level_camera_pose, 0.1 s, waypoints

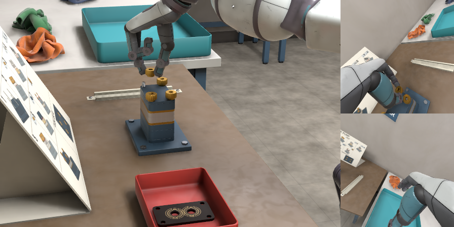R 57 140 1794, 0 100 0, -99 0 -13, 119, tips 21 -14 152, 30 130 154, 6 130 155. L -45 429 1234, 1 100 0, 94 -1 -33, 9, tips 21 -36 153, 24 -75 155, 9 -55 79. Camera 585, 0 40 92, 100 -1 0
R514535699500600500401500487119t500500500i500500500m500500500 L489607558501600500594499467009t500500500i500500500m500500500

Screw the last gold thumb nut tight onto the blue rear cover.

L485608556500600499594500467000t502485496i502516495
